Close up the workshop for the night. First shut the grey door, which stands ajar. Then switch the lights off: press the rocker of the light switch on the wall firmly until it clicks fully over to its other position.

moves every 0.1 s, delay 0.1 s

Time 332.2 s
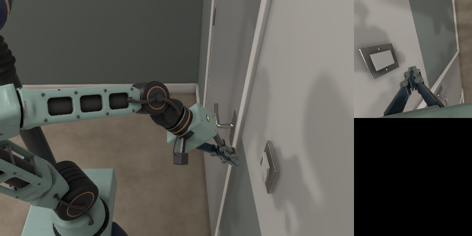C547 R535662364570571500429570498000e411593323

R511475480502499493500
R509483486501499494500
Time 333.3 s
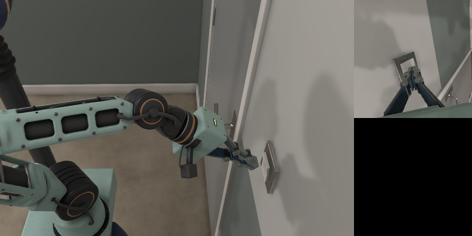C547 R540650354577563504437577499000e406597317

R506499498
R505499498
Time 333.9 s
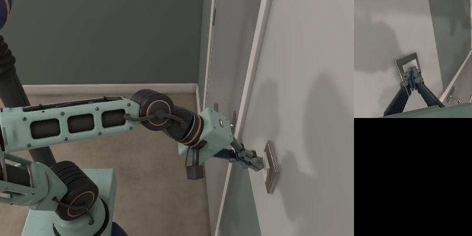C547 R543650353577564504436577499000e408596318

R506500500
R506500500
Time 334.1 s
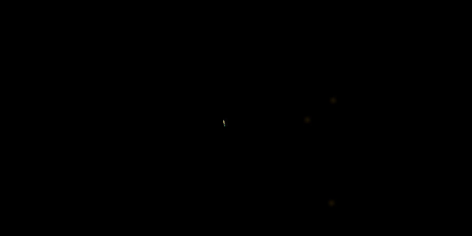C547 R544650353577564504436577499000e410595318

R509500500
R501500500
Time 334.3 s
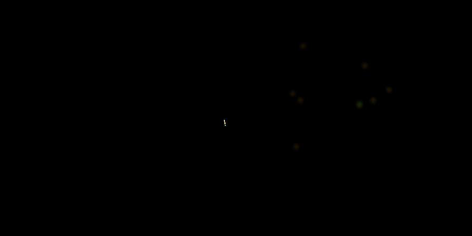C547 R544650353577564504436577499000e410595318

hold
hold
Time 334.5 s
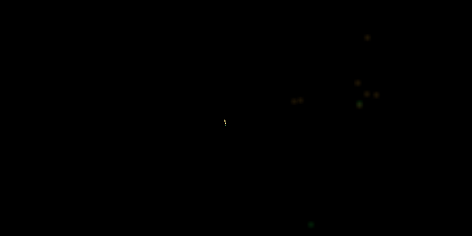C547 R544650353577564504436577499000e409595318

hold
R502501500
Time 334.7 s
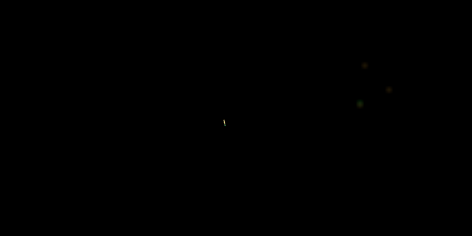C547 R544650353577564504436577499000e409595318

hold
R498499500
R492495499
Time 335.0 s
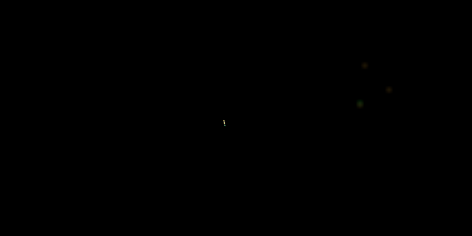C547 R544650353577563504437577499000e409595318

R481490499500500500540
R471485498500500500540
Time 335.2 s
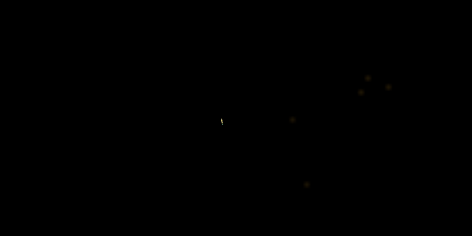C547 R540648353577563504437577499001e405598316

R465482498500500500540
R460479498500500500540
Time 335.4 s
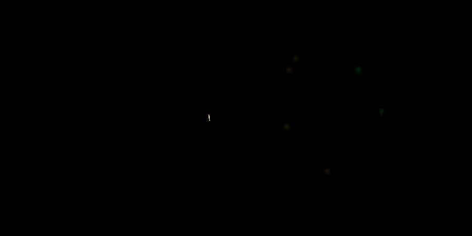C547 R533644353577563504437578499025e399602312

R460479499500500500540
R463481499500500501540
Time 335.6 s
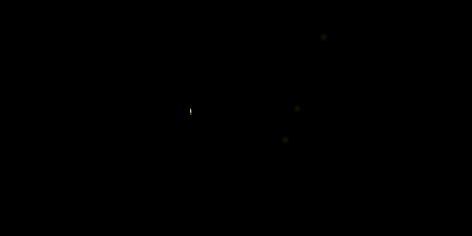C547 R524639352578563504437578499054e393608308

R470485499500500501540
R479489499500500501540e491513491
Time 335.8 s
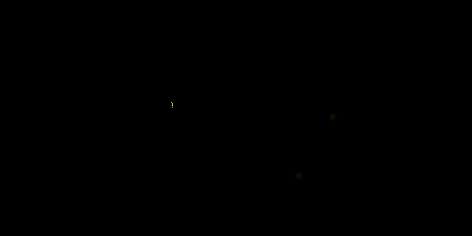C547 R517636352578563504437578499082e389612306

R487493499500500501540e497507494
R495497500500500501540e499502498
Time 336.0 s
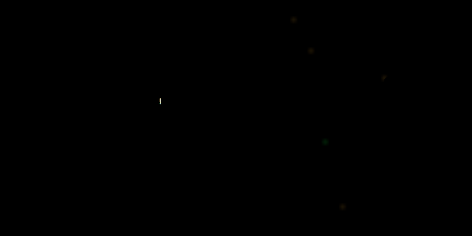C547 R514634352578563504437578499111e388614305

R499500500500500500528
hold
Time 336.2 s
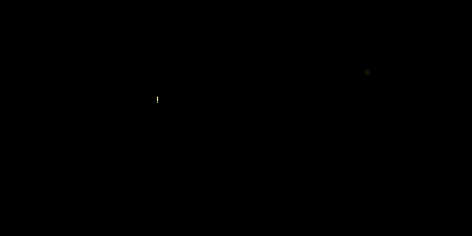C547 R513634352577563504437578499132e388614304

hold
hold
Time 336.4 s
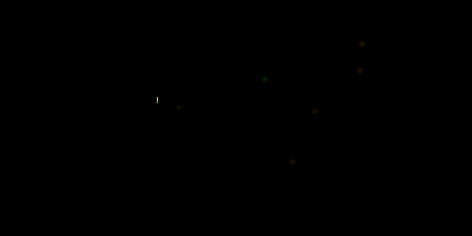C547 R513634352578563504437578499138e388614305

hold
hold
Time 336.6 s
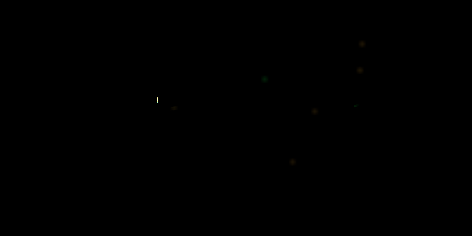C547 R513634352578563504437578499138e388614305

hold
hold
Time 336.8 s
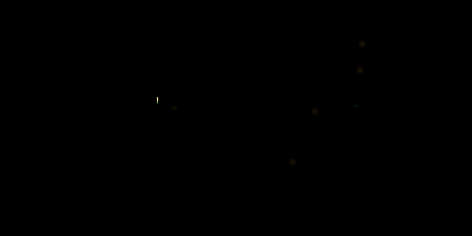C547 R513634352578563504437578499138e388614305

hold
hold
